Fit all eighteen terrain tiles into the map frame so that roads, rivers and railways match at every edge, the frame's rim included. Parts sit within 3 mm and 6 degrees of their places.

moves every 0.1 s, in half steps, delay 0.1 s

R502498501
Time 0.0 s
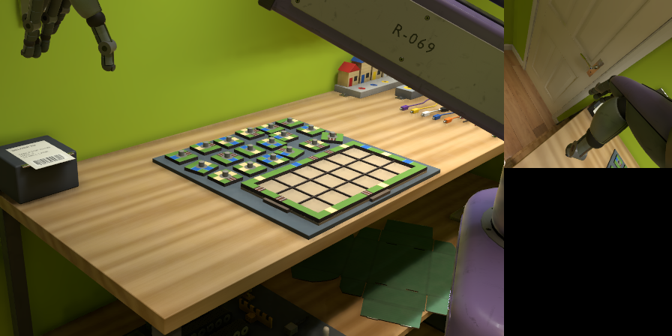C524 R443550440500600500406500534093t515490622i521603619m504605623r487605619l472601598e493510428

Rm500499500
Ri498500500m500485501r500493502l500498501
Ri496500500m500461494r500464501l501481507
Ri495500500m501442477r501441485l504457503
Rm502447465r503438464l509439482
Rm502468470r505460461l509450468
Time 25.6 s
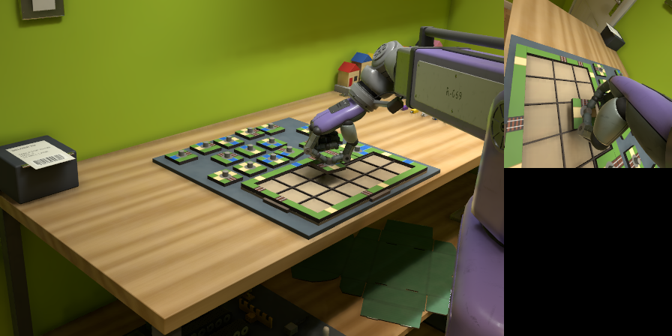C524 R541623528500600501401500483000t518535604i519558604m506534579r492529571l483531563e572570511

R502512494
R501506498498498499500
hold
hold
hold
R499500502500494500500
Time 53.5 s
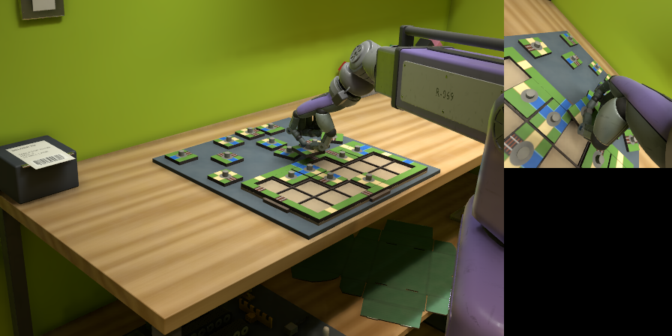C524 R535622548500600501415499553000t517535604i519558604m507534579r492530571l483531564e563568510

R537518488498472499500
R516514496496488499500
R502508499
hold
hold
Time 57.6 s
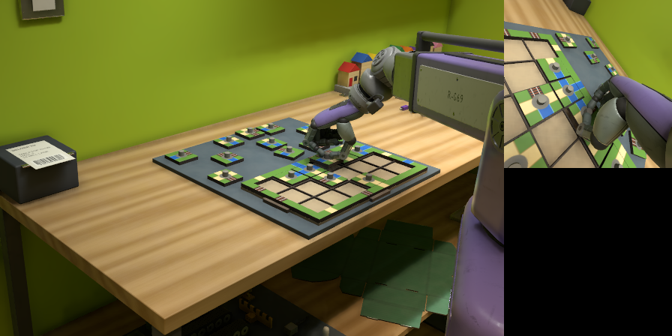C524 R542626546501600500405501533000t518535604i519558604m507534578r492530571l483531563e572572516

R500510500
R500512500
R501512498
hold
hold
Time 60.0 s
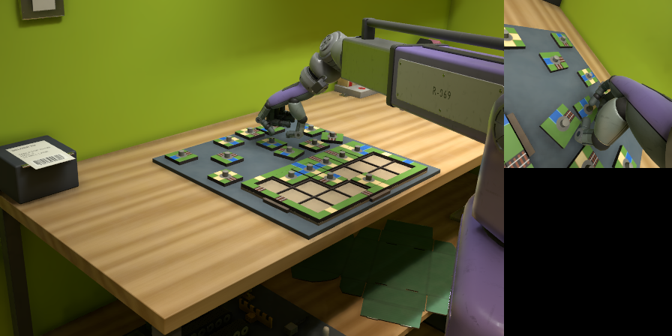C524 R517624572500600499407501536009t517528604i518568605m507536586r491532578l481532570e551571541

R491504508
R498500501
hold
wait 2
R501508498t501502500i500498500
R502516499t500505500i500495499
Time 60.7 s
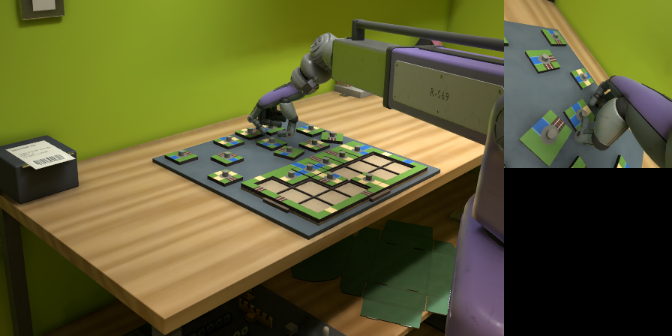C524 R514626575500600500407500537009t517528604i518568605m507537586r491532578l481532570e548572544

R502516499
R501512498i500495499
R501508498t500502500i500496500
R501506498i501496500
Rt501502500i501496499
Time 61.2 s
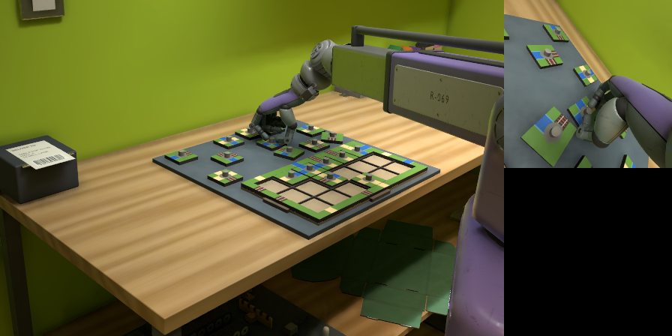C524 R515629575500600500407500537001t517533604i518562604m507537586r491532578l481532570e549576544

Rt501503500i501496499
R501498498t500504500i500501500
R501496498t500501500i500499500
R501490498t500501499i500498499m500499498r500499498l501500499
R500482500i500496498m500498496r500499496l502499497
R501472498m500498496l502499496
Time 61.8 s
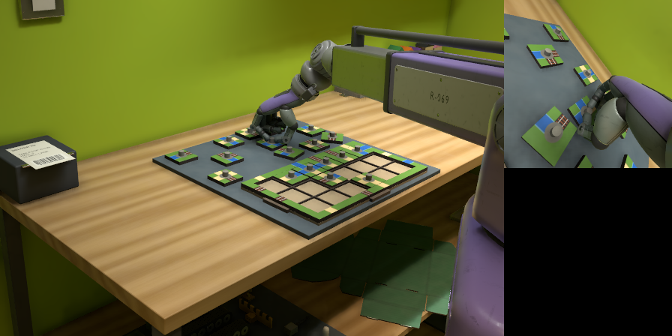C524 R515629575500600500407500537000t518535604i519559604m507536586r491531577l482532570e549575544

R506466495t500502499m500498496r500499496
R521468483m500499496r500499496l501500497
R544472471m500499496r500499496
R577482451r500499496
R599490437
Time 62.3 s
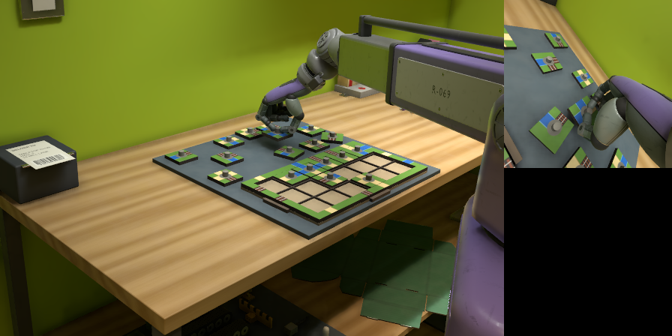C524 R521622571500600500407500537000t518536604i519559604m507534579r491530572l482531564e556569538

R615496427
R618500424
R618504422
R612506428
R591510443
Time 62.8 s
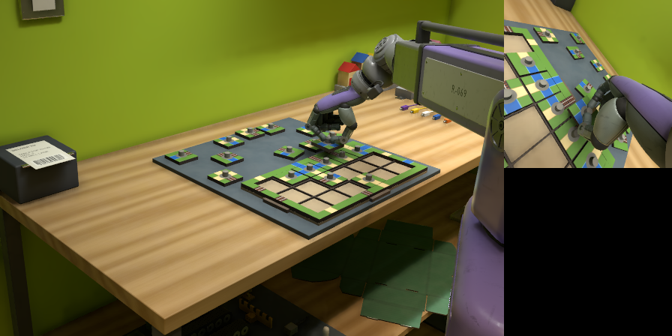C524 R546621555499600501407499537000t518536604i519559604m507534579r492530571l482531564e576569523

R564516460
R534518476
R513514489
R502506499
hold
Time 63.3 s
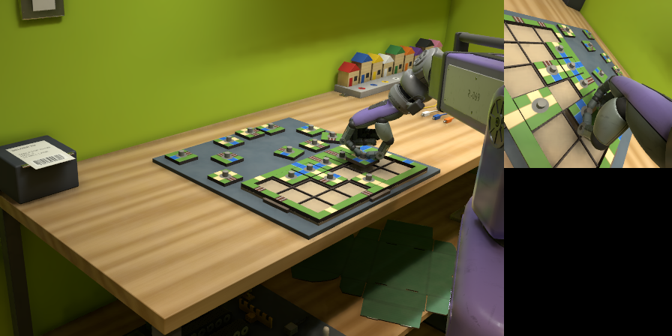C524 R561625545500600500407500537000t518536604i519559604m507534579r492530571l482531564e588571514

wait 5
R498498499
hold
hold
hold
R501502498498500499500
R501506498499500498500
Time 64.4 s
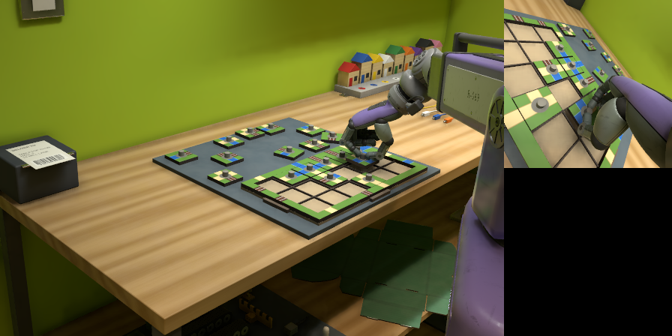C524 R561625546500600500407500537000t518536604i519559604m507534579r492530571l482531564e588571514

R501512498
R501514498
R501514498
R498512499
R498506499
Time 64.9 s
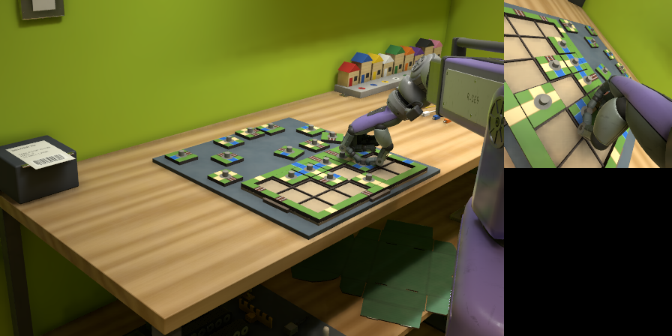C524 R561629545501600499407501537000t518536604i519559603m507534579r492530571l482531564e588574514

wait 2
Rt500501500i500499500r500500499
R500500500t500500501i500499500r500500499l500500499
R500498500t500499500i500501500r499500500l499500500
Rr499500500l500500501
R498492499t500498500i500501500r500500501l501500501
R498484499t500498500i500501500r501500500l501500500
R498476499t500494501i499505501l501500500
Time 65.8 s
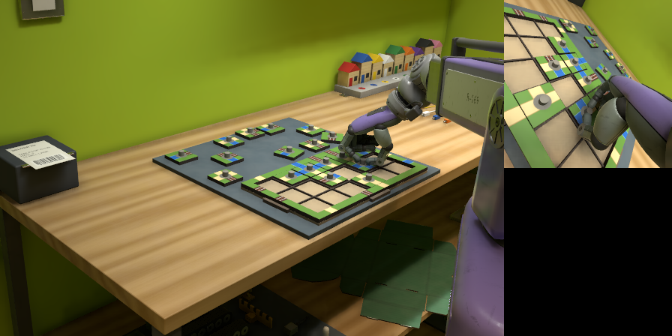C524 R561628545501600499407501537000t518534604i519560603m507534579r491530572l482531564e588574514

R498474501500502500500t500493501i499508501m500501503r500501503l500501502
R488478513500510500500m500501505l500500504
R477484531500520500500t500498499i499504501m500501505l500500504
R459492555500534500500m499501505r500501503l500501504
R445498574502544501500r500501503
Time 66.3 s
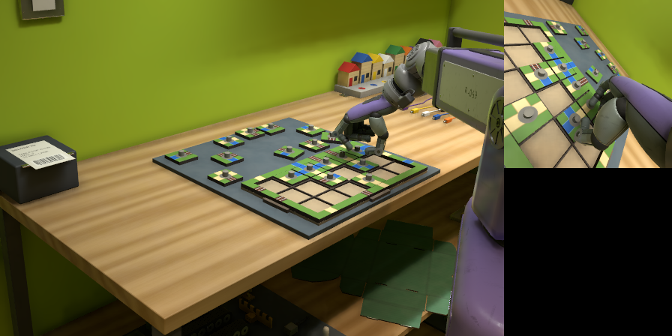C524 R558623550501600499411501545009t518527604i518568605m507535583r492531575l482531567e585569515

R436500584502552501500m500501503
R433504587504554501500l500501502
R437508580504550501500m500501501
R448512566504542501500
R464510546502530501500
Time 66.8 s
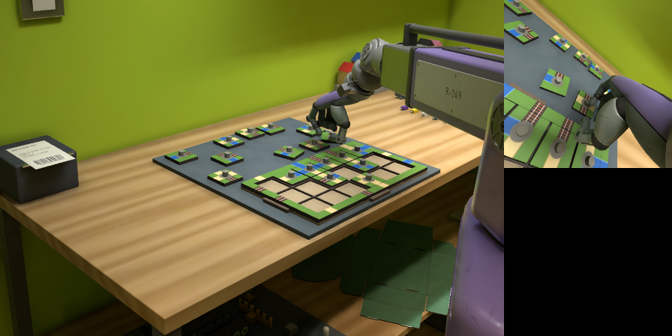C524 R541624572500600499440501580009t518528604i517568605m506536587r492532578l482532570e565571527

R481508524502516501500
R493504508
hold
hold
hold
R501508498t500503500i501497500
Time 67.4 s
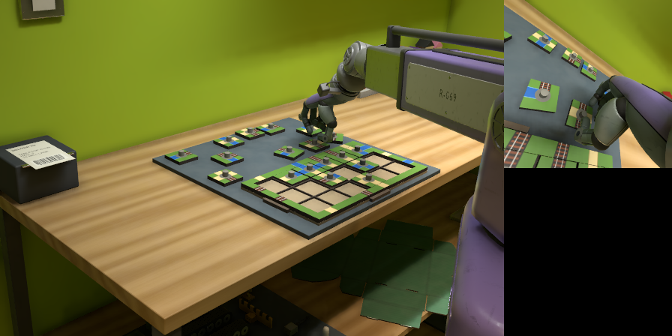C524 R539626575500600500446500584010t518528604i517568605m506536587r492532578l482532570e562572529

R501516498t500505500i501495499
R501518498
R501514498i500495499
R501510498i500496499
R501506498t500501500i501496499
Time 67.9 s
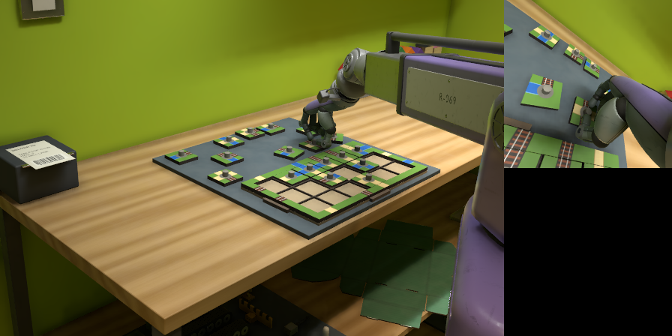C524 R539630575500600500446500584001t518533604i518562604m506536587r492532578l482532570e562575529

Rt500502500i501496499
Rt500503500i501496500
Rt500504500i500501501
R501498498t500504500
R501492498t500501499i500498499m500500499r500499499l501500500
R498484499m500499496r500499496l501499497
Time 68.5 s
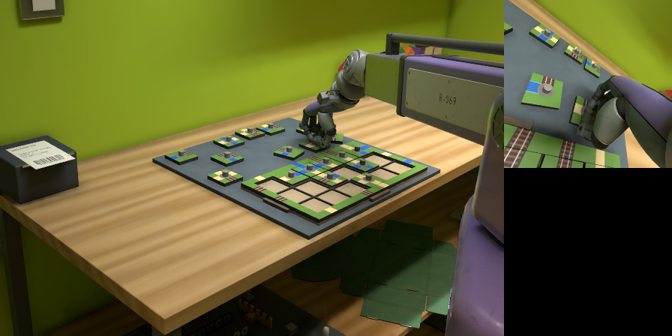C524 R539630575500600500446500584000t517536604i519561604m506536587r492532578l482532570e562575529

R498472499i500495498m500498496l501499496
R498466493501498498500t500501499m500498496r500499496
R495466474500484500500t500502499m500498496r500499496l501500497
R488472449500466500500m500499496r500499496
R479482413500442500500r500499496l501500498
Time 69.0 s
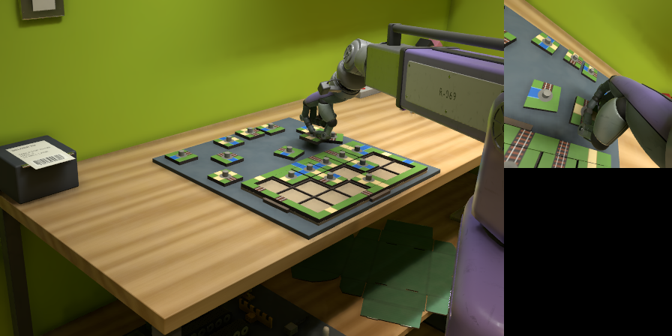C524 R539624573500600500443500582000t518535604i519558604m506534582r492530574l482531566e562570528

R471490383500424500500
R468496366498412501500
R467498361498408501500
R466498357498404501500
R464500357498404501500
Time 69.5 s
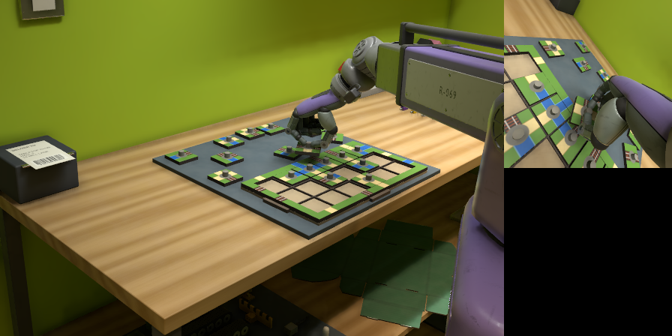C524 R531621542501600501403500524000t518536604i519559604m506534579r492529571l483531563e563568512

R466502359498406501500
R469506370498412501500
R476512395496428499500
R482516424496448499500
R491516458496472499500
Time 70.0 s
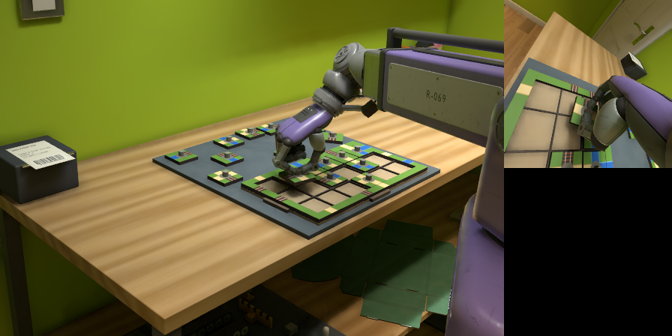C524 R523623511500600501411501454000t518536604i519559604m506534579r492529571l483531563e553570502

R496512484
R499508498
hold
hold
hold
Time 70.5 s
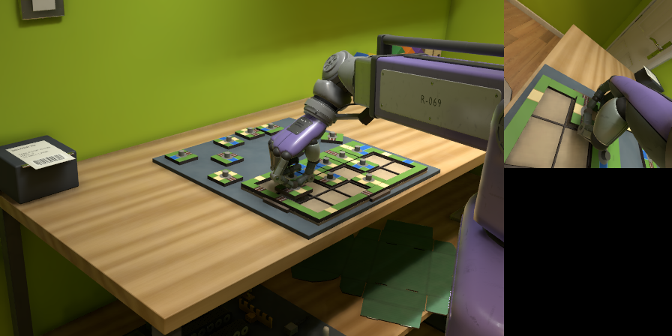C524 R522625507500600500415500447000t518536604i519559604m506534579r492529571l483531563e552571502

R502500501500498500500
R502502501
R502504501
R500508500
R500510500
R500512500
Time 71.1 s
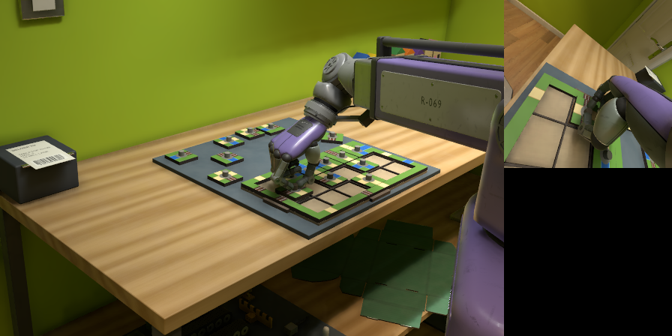C524 R522627507500600500416500446000t518536604i519559604m506534579r492529571l483531563e552573503

R500512500
R500510500
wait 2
R501500498t500501500i500499500
R501498498t500500501i500500501r500500501
Rt500499500i500501500r500500501
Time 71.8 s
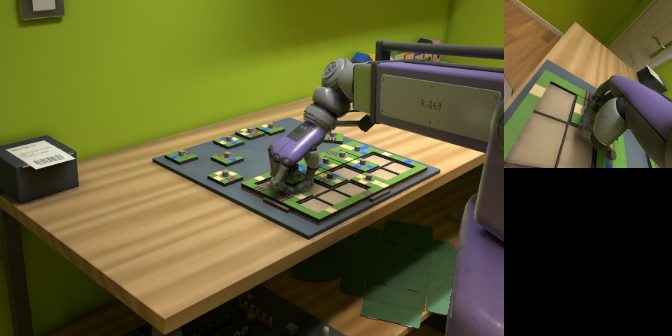C524 R523628507500600500416500446000t518536604i519559604m506534579r492529571l483531563e552574503

R500498500r500500499
R500492500t500498499i500501499r500500499
R500484500t500498500i500501500
R500478500t500494501i499505501
R495474503t500493502i499508502m500501503r500501503l500500502
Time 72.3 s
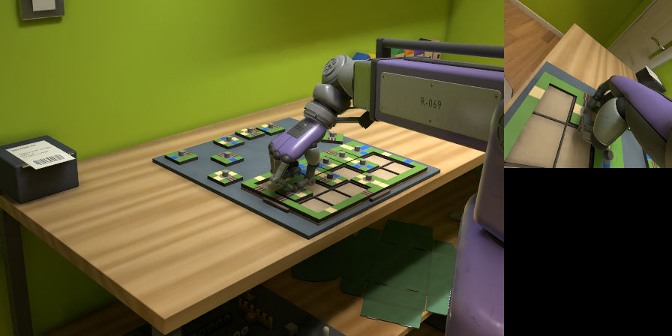C524 R522626508500600500416500446000t518533604i519561604m506534579r492530572l483531563e552572503

R482478513t500495501l500500504
R463486529t500498499m500501503r499501503l500500505
R436494550m500501503r499501503
R412498566m500501503r499501503
R399498575m500501503l500501502
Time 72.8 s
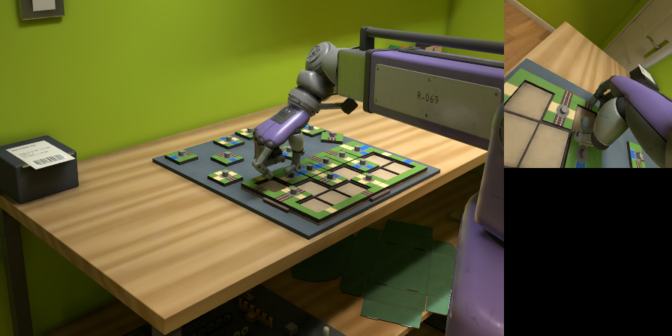C524 R513623515501600499416500446009t518528604i518568606m506535583r491531576l482531568e546569508

R394498578m500501503l500501502
R394500580
R394500580l500501502
R394500580
R396502578501502502500
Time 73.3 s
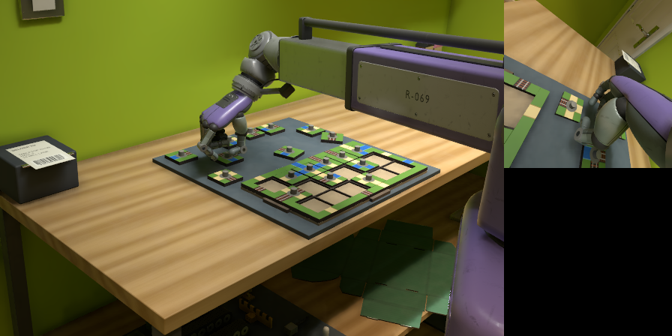C524 R484623537501600499416500446009t518528604i518568606m506536586r491532578l482532570e517570534

R404508572
R420512562
R445512540
R471508521
R491504508
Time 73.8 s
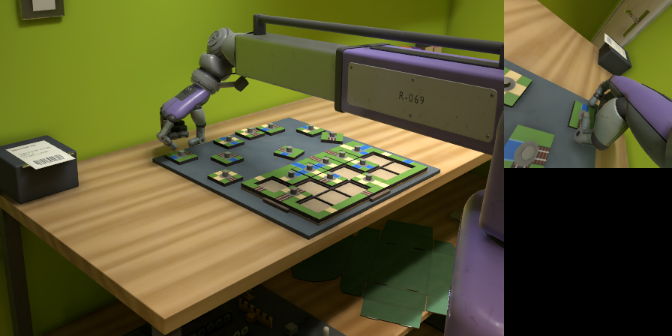C524 R466625550500600499416500446009t518528604i518568606m506536586r491532578l482532570e501572547

R499500502
hold
hold
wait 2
R502496499
hold
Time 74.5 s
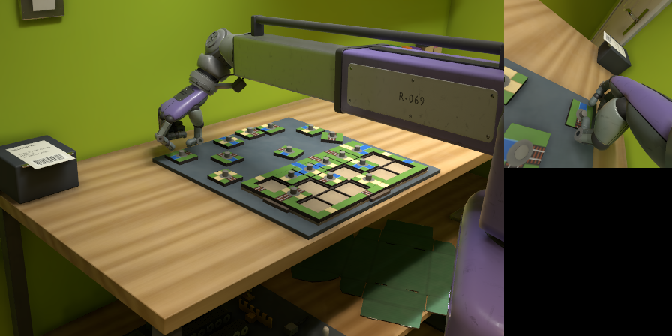C524 R466626551500600500415500447009t518528604i518568606m506536586r491532578l482532570e500573548

hold
hold
R502508499502500501500t500503500i500496499
R502516499t500505500i500495499
R502518499i500495499
R502512499i501495499
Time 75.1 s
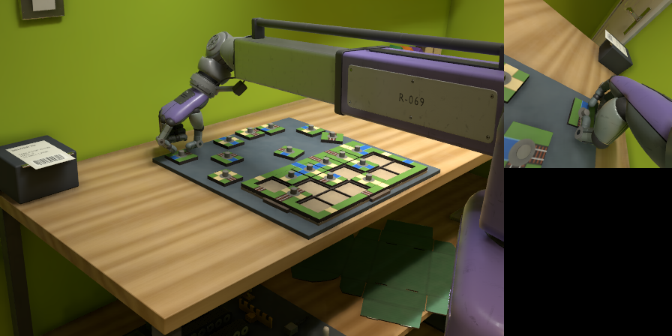C524 R466628551500600500415500447003t518532604i518564605m506536586r491532578l482532570e501575547

R502508499i501495499
R502504499t500501500i501495499
Rt500502500i501496499
Rt500503500i500496499
Ri499500500
R500496500t500501499i500498499m500500499r500499498l501500499
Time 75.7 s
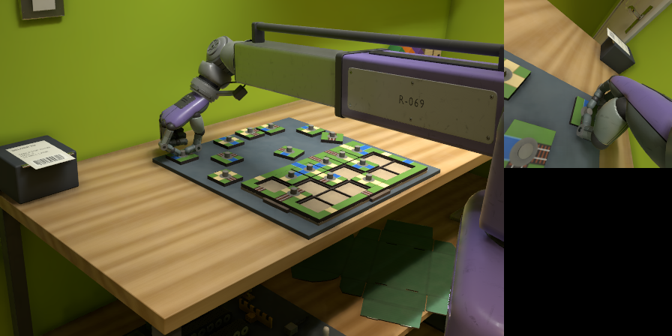C524 R466630551500600500415500447000t518534604i519558604m506536586r491532578l482532570e501576547

R500490500m500499496r500499496l501499497
R501482498t500502498i500496498m500498496l501499496
R503472497t500502499m500498496r500499496l501499496
R506466495m500499496r500499496l501500497
R520464489
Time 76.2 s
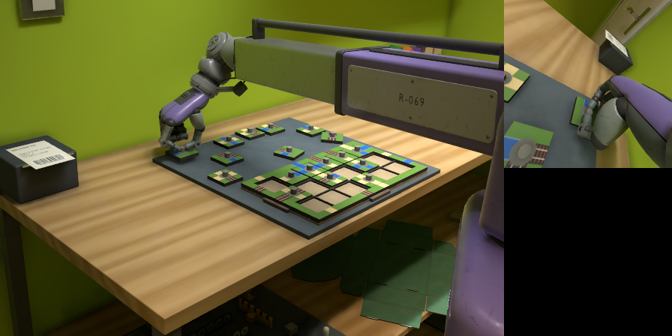C524 R466626551500600500415500447000t518535604i519558604m507534582r491531575l482531566e501572547

R540470476m500499497r500499496l501500499
R570482460
R592492447
R605496439
R610498436
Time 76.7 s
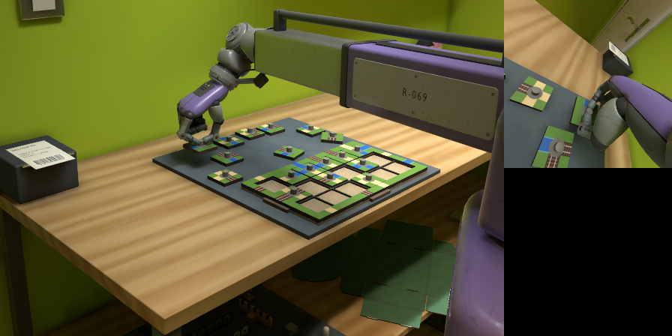C524 R479621544499600501415500447000t518535604i519558604m507533579r491530572l483531564e513569539

R610498436
R612500437
R612500437
R613500435
R610498438
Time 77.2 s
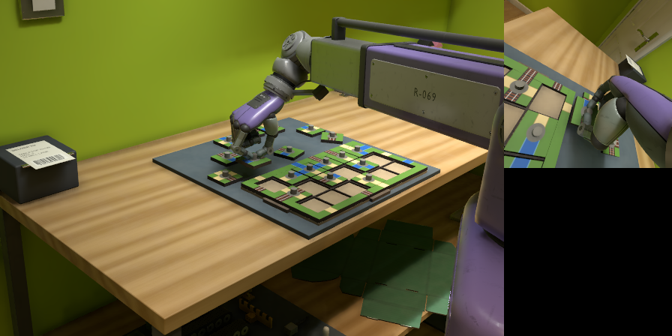C524 R509621526499600501415500447000t518535604i519558604m507533579r491530572l483531563e543568519

R610498438
R609502440
R605506441
R582512453
R558516467
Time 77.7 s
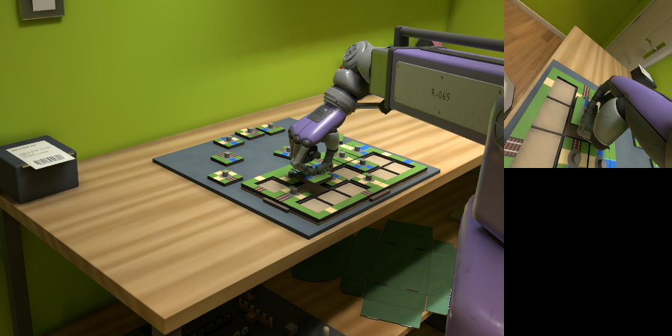C524 R536622511499600501415499447000t518535604i519558604m507533579r491530572l483531563e565569503

R532516484499500498500
R512512493
R502508499
hold
hold
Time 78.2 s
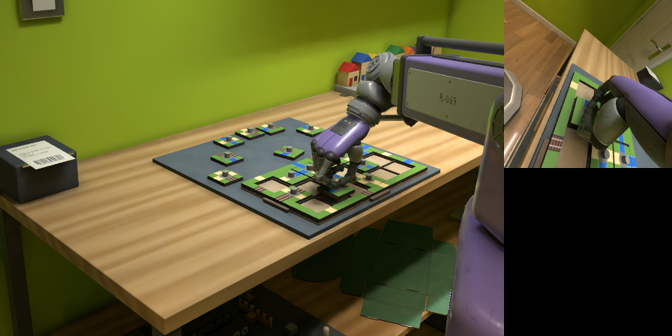C524 R542625507500600500415500447000t518535604i519558604m507533579r491530572l483531563e568571501

hold
hold
hold
R498500499
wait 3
R498502499
R498506499
R498510499
R501512498
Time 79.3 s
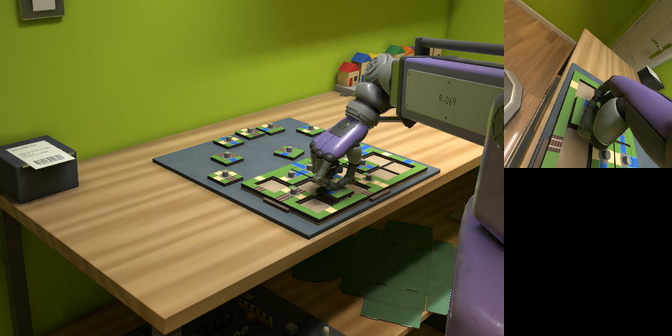C524 R541626507500600500415500447000t518535604i519558604m507533579r491530572l483531563e568572501

R501514498
R500512500
R500508500
hold
hold
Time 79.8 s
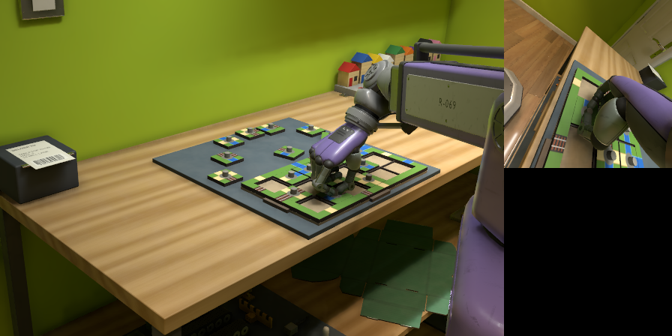C524 R541629507500600500415500447000t518535604i519558603m507533579r491530572l483531563e568574501

R500500500i500499500r500500499
R500498500t500500501i500500501r500500501l499500500
Rt500499500i500501500r499500500l499500500
R500498500r500500499l501500500
R500492500t500498499i500501499r500500499l501500500
R500486500t500498500i500501500
R498478499t500494501i499505501r500500501l500500501
